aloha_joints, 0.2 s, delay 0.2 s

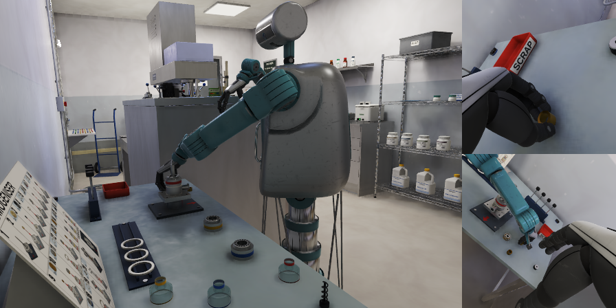R joints 67 69 -24 137 100 -89 21, 332 -228 348, 0 0 -100, 70 71 0, 96, tips 15 -12 123, 21 106 124, 4 106 125. L joints 62 -2 -77 60 18 -77 81, 571 -10 20, 0 0 -100, -97 -26 0, 14, tips 15 -32 124, 24 -61 126, 6 -60 125. Torso joints 365. Base. Camera -109 1109 393, 32 -93 -18, -95 -32 -3
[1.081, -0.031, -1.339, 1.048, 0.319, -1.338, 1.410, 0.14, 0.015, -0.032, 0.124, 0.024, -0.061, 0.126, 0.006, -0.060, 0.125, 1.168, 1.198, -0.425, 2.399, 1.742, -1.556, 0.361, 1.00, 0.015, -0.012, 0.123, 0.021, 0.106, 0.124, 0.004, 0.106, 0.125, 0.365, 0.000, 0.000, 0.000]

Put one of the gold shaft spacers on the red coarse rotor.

[1.132, 0.166, -1.275, 1.460, 0.404, -1.535, 1.332, 0.00, 0.017, -0.045, 0.120, 0.023, -0.053, 0.123, 0.006, -0.054, 0.123, 1.171, 1.197, -0.425, 2.398, 1.743, -1.558, 0.362, 1.00, 0.015, -0.012, 0.123, 0.021, 0.106, 0.124, 0.004, 0.106, 0.125, 0.364, 0.000, 0.000, 0.000]
